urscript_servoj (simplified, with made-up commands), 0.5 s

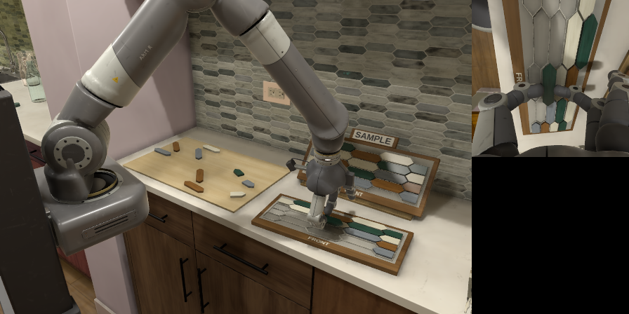R joints 26 36 -6 106 6 40 -72, 547 -264 46, 12 4 -99, 95 30 12, 16, tips 0 -23 158, 30 111 168, 0 16 160, -30 111 167. Torso joints 847. Base. Camera -142 -779 620, 56 71 -43, 78 -63 -3
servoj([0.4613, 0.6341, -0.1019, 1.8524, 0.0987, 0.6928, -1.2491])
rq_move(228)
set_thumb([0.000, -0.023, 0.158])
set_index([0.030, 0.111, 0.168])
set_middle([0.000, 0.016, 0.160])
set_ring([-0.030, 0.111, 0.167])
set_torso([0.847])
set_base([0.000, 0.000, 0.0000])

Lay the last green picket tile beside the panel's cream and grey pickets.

servoj([0.4710, 0.6605, -0.1033, 1.8314, 0.0996, 0.6861, -1.2511])
rq_move(253)
set_thumb([0.000, -0.022, 0.158])
set_middle([0.000, 0.013, 0.159])
set_base([0.000, 0.000, 0.0004])
